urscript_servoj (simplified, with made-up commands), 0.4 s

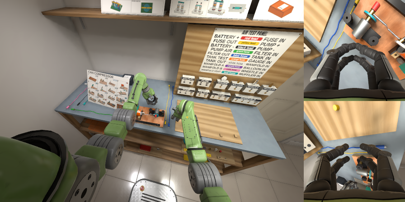R joints -15 -9 62 52 150 94 0, 613 -59 100, 44 9 -89, -88 26 -41, 26, tips 19 -21 147, 18 21 146, -18 21 146, -18 -21 146. L joints 3 39 22 38 61 -116 -15, 682 135 113, 8 -38 -92, -58 73 -35, 0, tips 18 7 145, 18 -2 145, -18 -6 145, -18 4 145. Torso joints 788. Base. Camera 112 19 773, 65 15 -74, 23 -97 0
right: servoj([-0.2670, -0.1555, 1.0907, 0.9121, 2.6196, 1.6487, 0.0085])
right: rq_move(203)
right: set_thumb([0.019, -0.021, 0.147])
right: set_index([0.018, 0.021, 0.146])
right: set_middle([-0.018, 0.021, 0.146])
right: set_ring([-0.018, -0.021, 0.146])
left: servoj([0.0535, 0.6852, 0.3788, 0.6669, 1.0675, -2.0283, -0.2588])
left: rq_move(255)
left: set_thumb([0.018, 0.007, 0.145])
left: set_index([0.018, -0.002, 0.145])
left: set_middle([-0.018, -0.006, 0.145])
left: set_ring([-0.018, 0.004, 0.145])
set_torso([0.788])
set_base([0.000, 0.000, 0.0000])

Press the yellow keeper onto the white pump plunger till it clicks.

right: servoj([-0.1800, -0.0109, 1.0365, 0.8041, 2.5989, 1.6964, 0.4783])
right: set_thumb([0.018, -0.021, 0.147])
left: servoj([0.0659, 0.7227, 0.2920, 0.7318, 1.0977, -2.0986, -0.9794])
left: set_thumb([0.018, 0.010, 0.145])
left: set_index([0.018, -0.003, 0.145])
left: set_middle([-0.018, -0.006, 0.144])
left: set_ring([-0.018, 0.004, 0.144])
